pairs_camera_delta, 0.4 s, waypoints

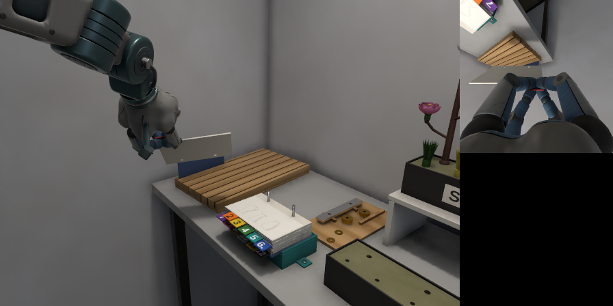R -143 -31 742, 5 42 91, -79 -54 29, 2, tips 0 -10 156, 11 0 156, 0 11 157, -11 0 156. Base. Camera 471, -2 -93 -37

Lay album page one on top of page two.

position x=+50 y=+26 z=-3 rotation rx=+11.5 ry=+22.6 rz=+5.9 grip=-2 thumb thumb_x=+0 thumb_y=+22 thumb_z=-13 index index_x=-29 index_y=+0 index_z=-21 middle middle_x=+0 middle_y=-33 middle_z=-24 ring ring_x=+31 ring_y=+0 ring_z=-22 | base forward=+0 left=+0 turn_left=+0.0
